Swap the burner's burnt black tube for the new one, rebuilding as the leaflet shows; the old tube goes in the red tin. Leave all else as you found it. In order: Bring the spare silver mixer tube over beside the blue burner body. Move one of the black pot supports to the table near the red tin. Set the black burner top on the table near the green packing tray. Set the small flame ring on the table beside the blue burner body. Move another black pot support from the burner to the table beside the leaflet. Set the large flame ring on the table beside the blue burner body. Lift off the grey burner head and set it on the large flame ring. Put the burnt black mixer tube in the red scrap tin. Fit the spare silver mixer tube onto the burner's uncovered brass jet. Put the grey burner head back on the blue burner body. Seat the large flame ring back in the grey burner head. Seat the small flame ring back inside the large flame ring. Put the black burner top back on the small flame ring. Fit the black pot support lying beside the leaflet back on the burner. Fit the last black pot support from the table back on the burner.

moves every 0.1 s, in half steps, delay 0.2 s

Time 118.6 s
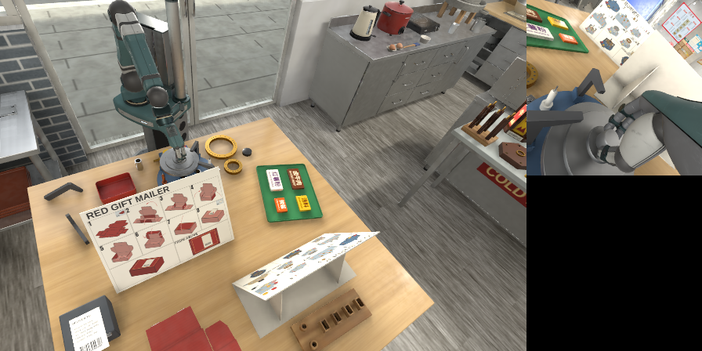C549 R446719453502600498552497415019t515529624i524564625m505562625e385628544

R438466532502510502500
R456446520t502528489
R479432509
R501426508
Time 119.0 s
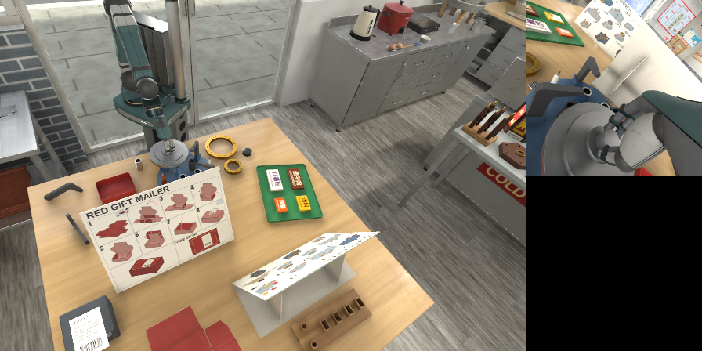C549 R434716460502600498547497412019t515529624i524564625m505562625e378626555

R514430512500496500500
R525454519500492500500
R533480522500490500500
R533494522500490500500
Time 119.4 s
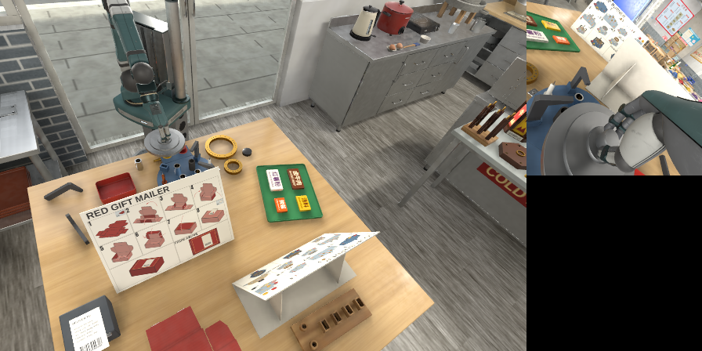C549 R433702462501600498547497412019t515529624i524564625m505562625e374626562

R529494522500492500500
R529494522500492500500
R535494524500490500500
R553496538500484500500
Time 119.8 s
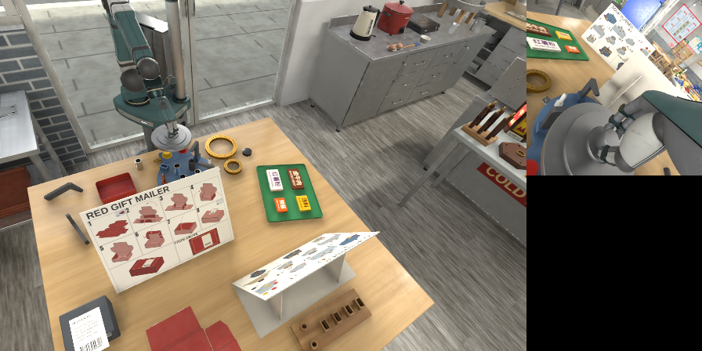C549 R439700467501600498553498415019t515529624i524564625m505562625e374626563

R571496551500480498500
R582494558500476498500
R587494561500474500500
R589496563502474500500
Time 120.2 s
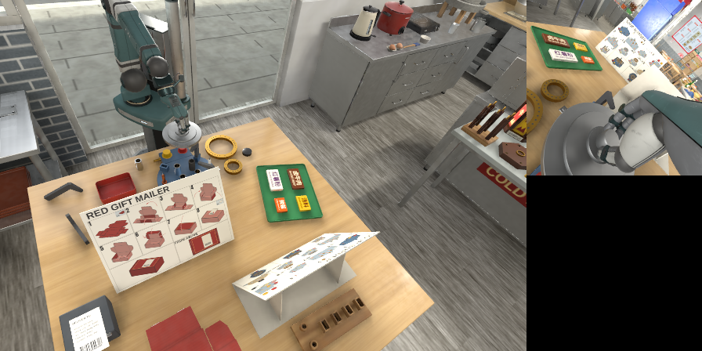C549 R450700474502600498563498422019t515529624i524564625m505562625e374626562

R587496563502476498500
R574496555500480498500
R556504543500486498500
R541524533502490498500
